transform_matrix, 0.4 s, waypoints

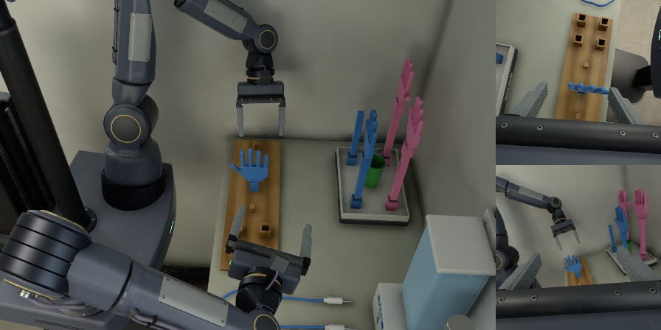R 448 -97 368, -2 100 -7, 98 0 -21, 110. L 355 292 215, 12 -49 -86, -98 -22 -1, 88. Base. Camera 518 -654 1112, -14 67 -73, 98 20 -1
right matrix: 0.212 0.977 -0.017 0.448 0.072 0.002 0.997 -0.097 0.975 -0.213 -0.070 0.368; gripper: 0.110
left matrix: 0.187 -0.975 0.117 0.355 -0.843 -0.221 -0.490 0.292 0.504 -0.007 -0.864 0.215; gripper: 0.088
base: 0.000 0.000 0.000

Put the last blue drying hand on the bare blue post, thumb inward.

right matrix: 0.213 0.977 -0.016 0.448 0.072 0.001 0.997 -0.097 0.974 -0.214 -0.070 0.367
left matrix: 0.162 -0.982 0.098 0.341 -0.850 -0.189 -0.491 0.277 0.501 -0.004 -0.866 0.156
